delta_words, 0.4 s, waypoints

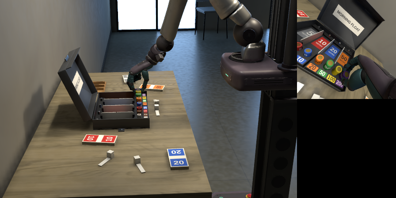R -54 610 1643, -3 100 -1, -100 -3 -5, 18, tips 15 30 124, 25 61 126, 6 64 125, -10 43 56, -22 42 51. Base. Camera 671, -1 37 93, 100 1 0

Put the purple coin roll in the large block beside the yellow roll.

R right 0 open 5t500496500i500504500m500503500r500499500l500500500 B500500500
